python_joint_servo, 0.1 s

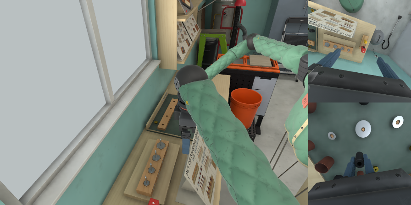R joints 80 71 -111 104 -102 61 -140, 649 -514 82, 1 0 -100, 6 100 0, 24. L joints 105 64 -83 121 106 -104 59, 618 314 585, 0 0 -100, 0 100 0, 110. Torso joints 862. Base. Camera 581 769 1058, 25 -77 -59, -96 -26 -6
right.servo_j([1.397, 1.244, -1.944, 1.822, -1.786, 1.057, -2.435])
right.gripper.move(0.024)
left.servo_j([1.832, 1.116, -1.449, 2.107, 1.853, -1.813, 1.033])
left.gripper.move(0.110)
torso.move(0.862)
base.move(0.000, 0.000, 0.000)

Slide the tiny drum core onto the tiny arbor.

right.servo_j([1.409, 1.197, -1.917, 1.862, -1.793, 1.106, -2.353])
right.gripper.move(0.016)
left.servo_j([1.833, 1.115, -1.449, 2.106, 1.854, -1.813, 1.034])
